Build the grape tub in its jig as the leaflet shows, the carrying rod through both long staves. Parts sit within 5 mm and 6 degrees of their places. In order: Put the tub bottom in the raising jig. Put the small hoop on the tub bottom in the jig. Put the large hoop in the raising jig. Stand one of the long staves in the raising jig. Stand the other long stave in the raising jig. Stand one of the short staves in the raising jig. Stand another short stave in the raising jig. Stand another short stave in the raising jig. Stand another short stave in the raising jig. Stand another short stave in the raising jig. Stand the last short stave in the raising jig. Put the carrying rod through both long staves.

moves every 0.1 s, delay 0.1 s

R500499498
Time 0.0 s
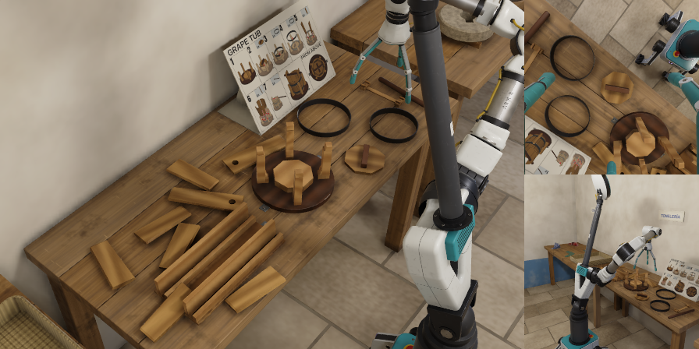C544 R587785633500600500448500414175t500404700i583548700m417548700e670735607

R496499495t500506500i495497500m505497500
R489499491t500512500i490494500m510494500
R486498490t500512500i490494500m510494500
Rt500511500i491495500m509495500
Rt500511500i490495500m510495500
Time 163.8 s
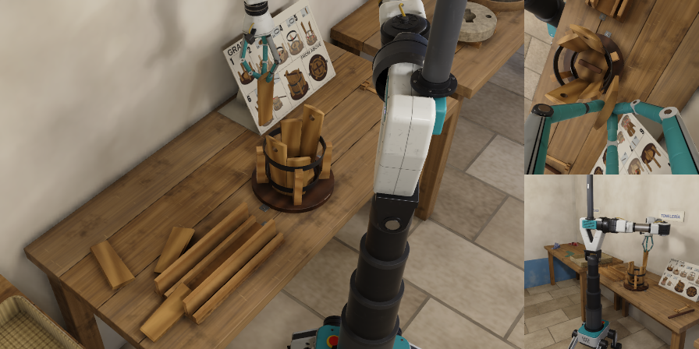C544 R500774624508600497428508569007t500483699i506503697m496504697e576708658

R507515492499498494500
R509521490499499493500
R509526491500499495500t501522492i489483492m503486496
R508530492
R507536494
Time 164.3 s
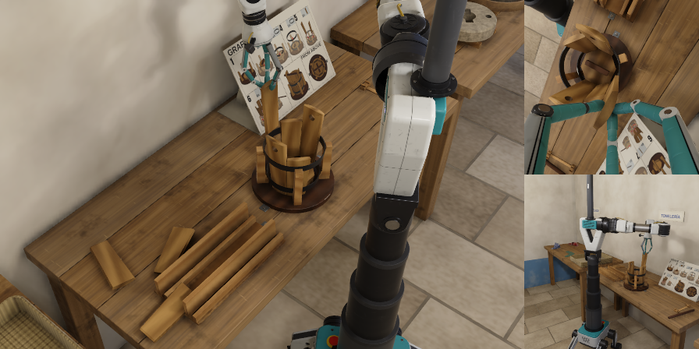C544 R503783621516599496428515568007t500483699i506503697m496504697e574710658

R505540495
R504543496499500500500
R503544497
R503537497
R502528497
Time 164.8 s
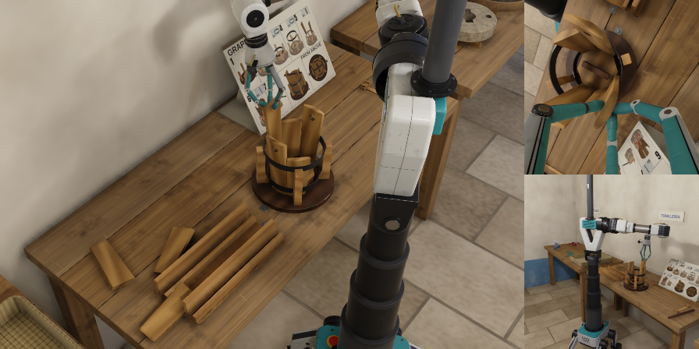C544 R505800620517598495428516567007t500483699i506503697m496504697e573713658

R502516498500500500500
hold
hold
hold
hold
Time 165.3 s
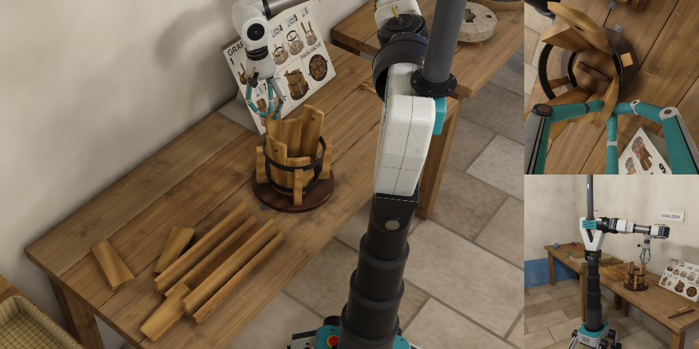C544 R505805620517598495428516567007t500483699i506503697m496504697e572714658

R501500498
R501502498500499500500
R501504497501498500500
R501505498
R501505497501498500500
R501505498
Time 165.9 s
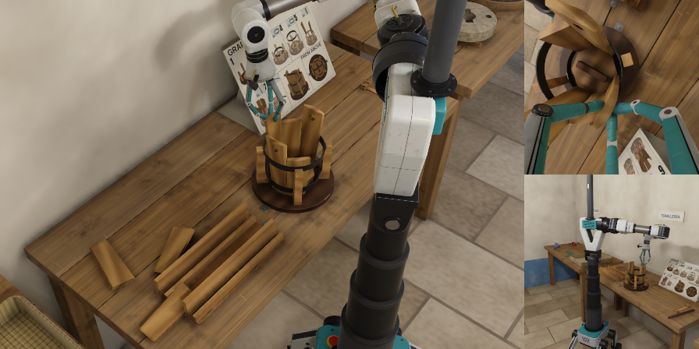C544 R505807619517598496427515566007t500483699i506503697m496504697e572715657

R501504498501499501500
R502502497501500502500
R503499497502500503500
R504498497502500503500
R503499497502500503500
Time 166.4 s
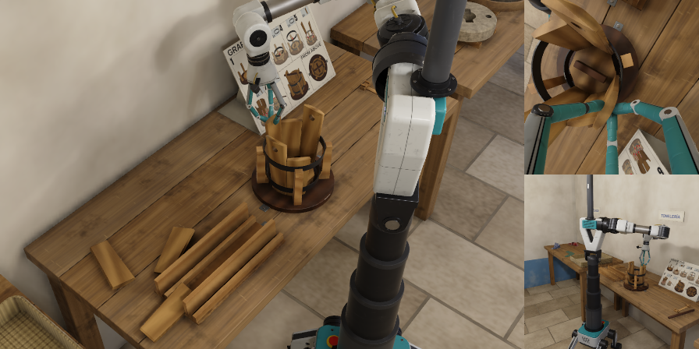C544 R506808619514599498426512566007t500483699i506503697m496504697e573715658

R502501498
R500503499500500500500
R499504500499500499500
R499505500498500498500
R499506500498500497500t501523492i490484493m502486497
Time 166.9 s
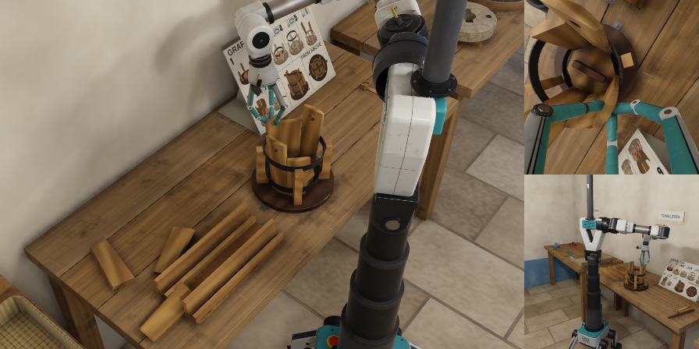C544 R505810619515599497426513566007t500483699i506503697m496504697e573715657

R500506499
R500506499
R501506498
R501506498
R501507498
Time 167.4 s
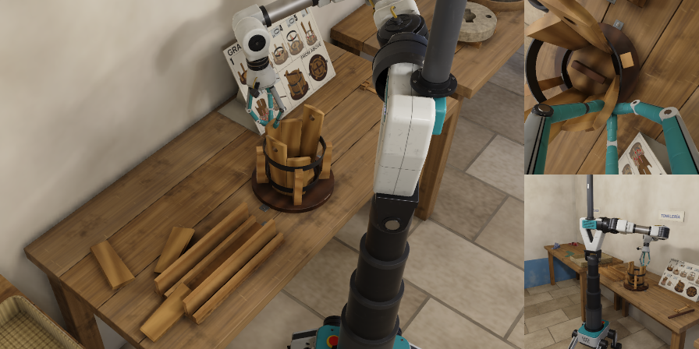C544 R505813619516599497426515566007t500483699i506503697m495504697e571716657

R501507499e499499500
R501506499e499498500
R501505499
R501505498
R502506498
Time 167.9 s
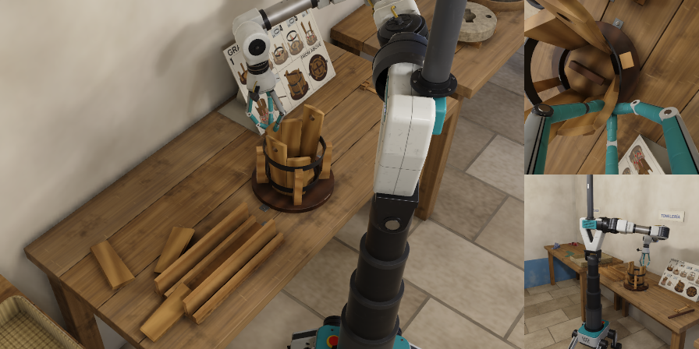C544 R505816619516599497426515566007t500483699i505503697m495504698e570716657

R501504499
R501502499
R501498499
hold
hold
hold
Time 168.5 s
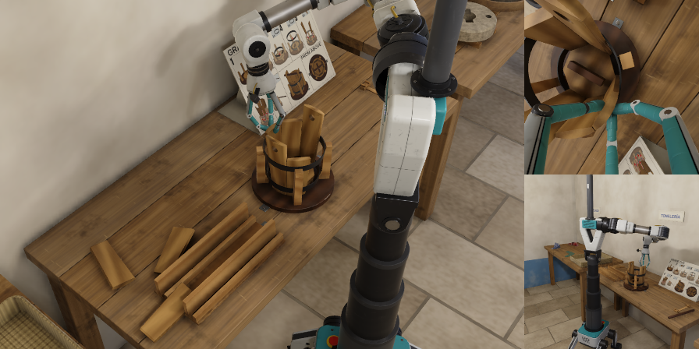C544 R505817619516599497426515566007t500483699i506504697m495504697e570717657

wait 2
R501499499t501516494i493490495m503492497
Rt500505499i498497499m501497500
Rt500499500i501500500m499500500
Rt500499500i501500500m498500500
Rt500499500i502501500m498501500
R501499499t500498500i502501500m497501500
Rt500494500i509505501m491504501
Rt500493500i511505502m488506501
Rt500497500i509505502
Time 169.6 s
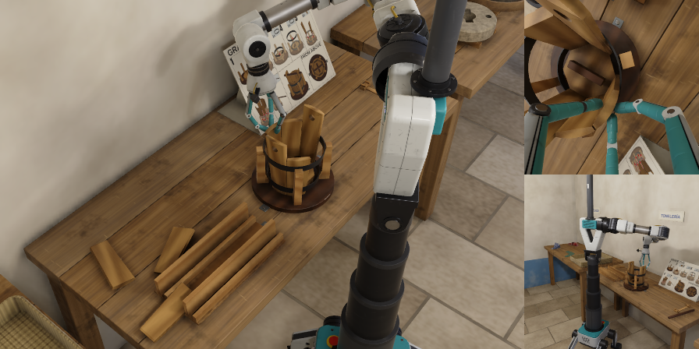C544 R505817619516599496426515566027t500474699i515509698m485509699e570717657

Rt500501500m495503501
R501497499t500503500i502501500
R500492499
R499485498500501500500m499500500
R495474494500505500500
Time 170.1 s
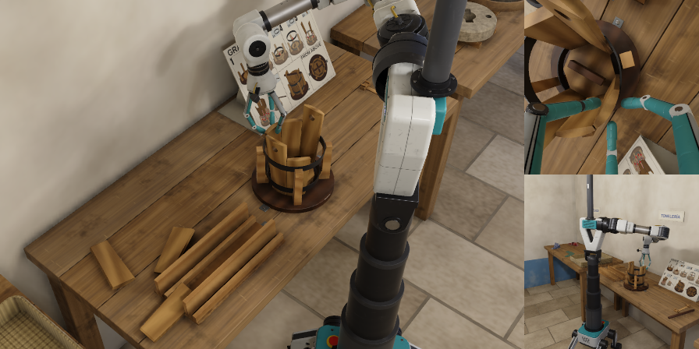C544 R505816619516599496426515566033t500476699i519511699m480512700e570716657

R489466487500511500500t500497500i504502500m496502500
R478465475501523501500t500491500i509505500m492505500
R468469462502535502500t500486500i513507500m488507500
R460478449502546502500t500484500i514508500m486508500
R453486441502553503500t500484500i514509500m485508500
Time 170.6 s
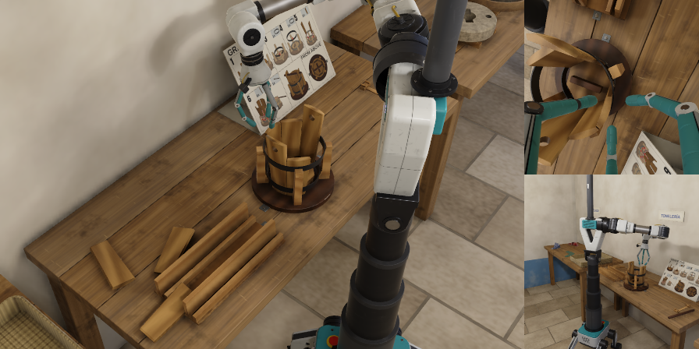C544 R497804611514599493447513584058t500464699i531517699m469518700e563716656

R451494436502557502500t500484500i515509500m485508500e448512486
R450500435503559502500t500486500i513508500m487507500
R451509436503560502500
R453519438504560502500
R457533441504560501500
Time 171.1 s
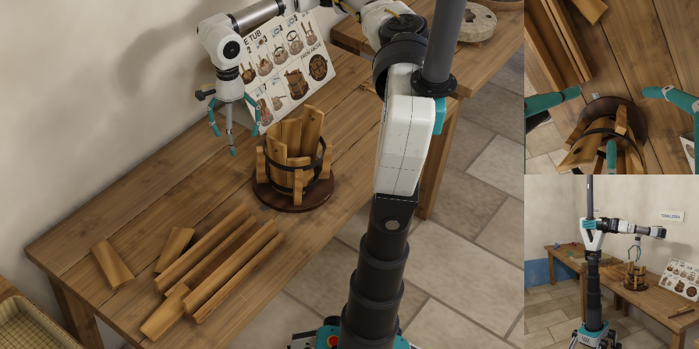C544 R474805584503600491531508595103t500442699i550529699m450529700e539723648

R459543445504560501500
R461550447504560500500
R461553448503560500500
R462554448503560499500
R462554450503559499500
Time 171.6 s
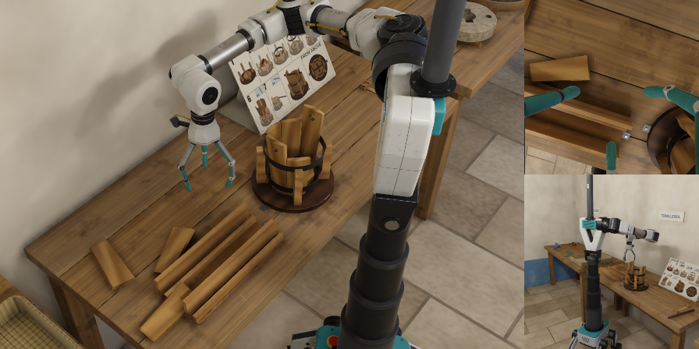C544 R457824563499600496592503540103t500442699i550529699m449529700e518737630

R463552452503557499500e464533442
R466547456503552499500
R474537465502541499500
R483526475501528500500
R491513487501516501500
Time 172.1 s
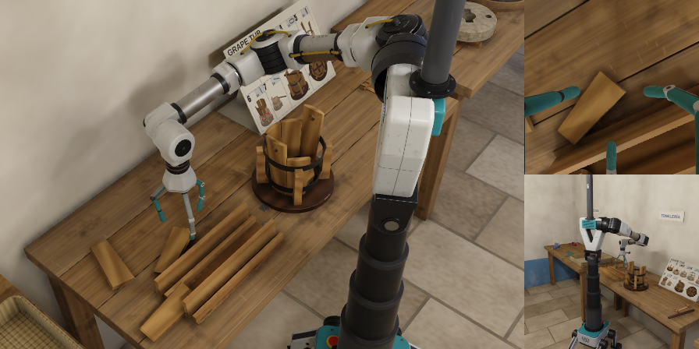C544 R444843547501600500597499475103t500442699i550529699m449529700e505748608

R497505494
hold
hold
R501499498500500500500
hold
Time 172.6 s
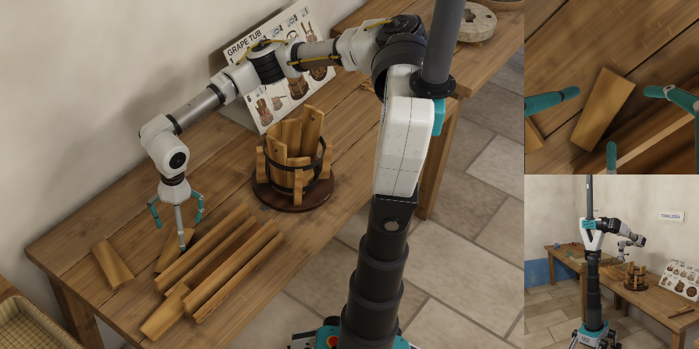C544 R443844545500600500595500469103t500442699i550529699m449529700e505749606

hold
R500502499
R501508499
R501516498
R501523497500501500500
R501525497
R501524498
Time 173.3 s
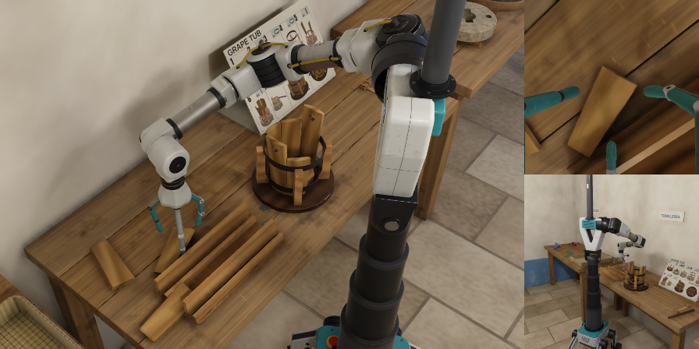C544 R443850545500600500595500468103t500442699i550529699m449529700e505752604

R502519499
R501513499
R501507498m500501500
hold
hold
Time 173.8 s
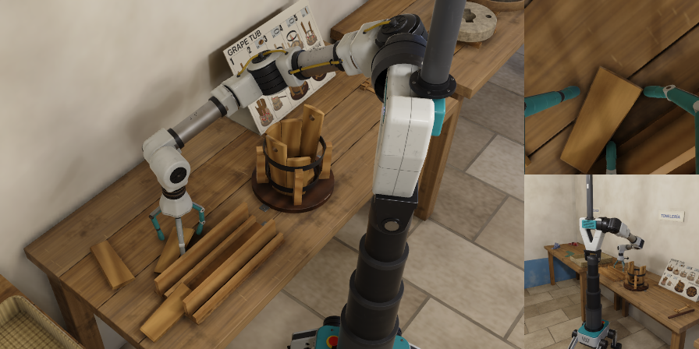C544 R443856545500600499595500468103t500442699i550529699m450529700e506755602

Rt500501500i499499501m500501500
Rt500506500i494496501m505497500
Rt500512500i489494500m510494500
Rt500512500m510494500
Rt500512500i490494500m510494500
Rt500501500i490494500m510494500
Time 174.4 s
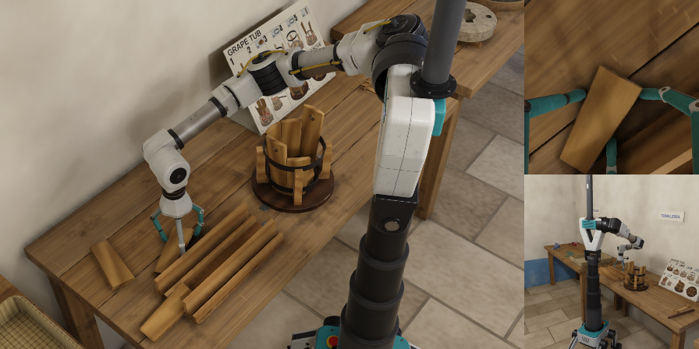C544 R443856544500600499595500468082t500454700i541524699m458524700e505755602

Rt500499500i490494500m510494500
Ri490494500m510493500
Rt500501500i500499500m501499500
Rt500509499i494496499m507495499
Rt500516498i486491497m515491497
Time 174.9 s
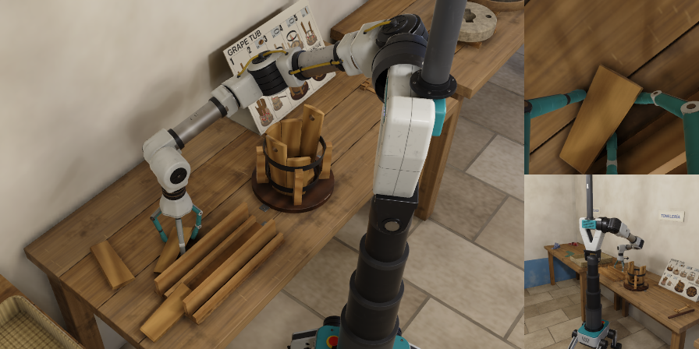C544 R443856544500600499595500468070t500453699i533520699m466521699e505755602

Rt500519497i481488495m520488495
hold
Rt500515498i488492498m512492498
Rt500509500i495497501m505497501
Rt500510499i493495499m507495499
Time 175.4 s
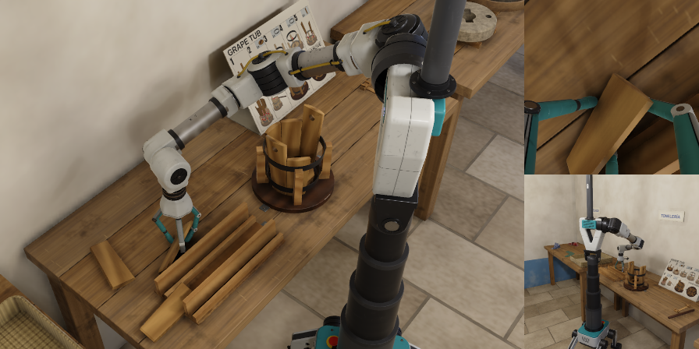C544 R443857545500600500595500468020t500476697i511507694m489507695e506755602

Rt500506499i494496498m506496498
Rt500512498i488493497m512493497
Rt500511498
Rt500511498i491494498m509495498
Rt500508499i494496499m505497499
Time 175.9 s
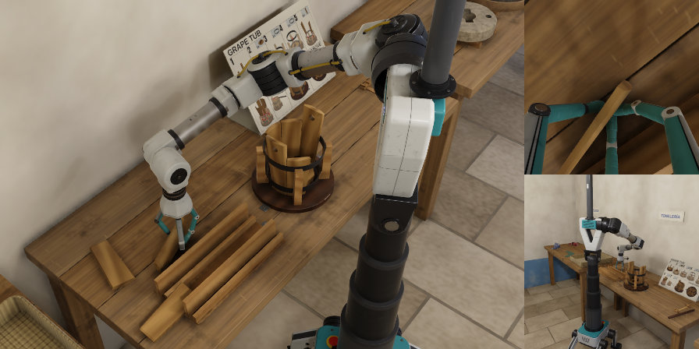C544 R443857545500600500595500468005t500484697i504504695m495503695e506755602

Rt500504500i498498500m502499500
Rt500501500i501499501m499500501
Rt500500501i503500501m497501501
Rt500499501i504500502m496501502
Rt500498501i505501502m495502502
